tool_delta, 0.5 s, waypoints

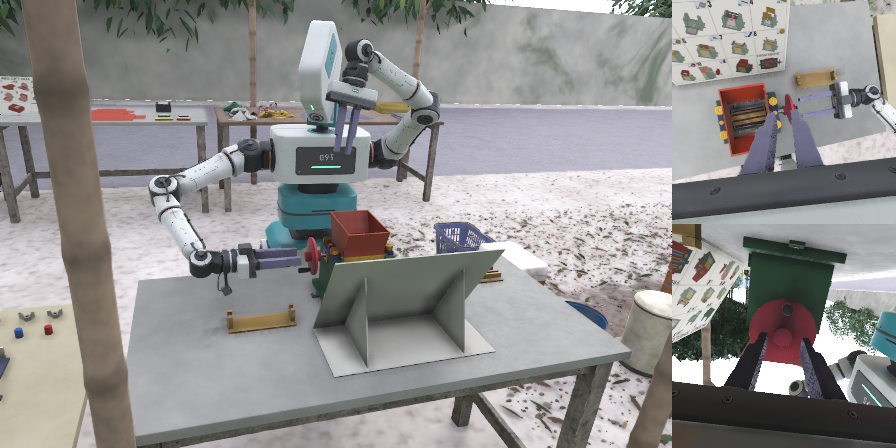R -84 611 1249, 96 1 29, -29 0 96, 46. L 34 300 1284, -12 94 -32, -95 -21 -25, 20. Base. Camera 748, 2 37 93, 100 -5 0

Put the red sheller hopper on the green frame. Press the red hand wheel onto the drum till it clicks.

R467500457500500500500 L500500500 B500500500
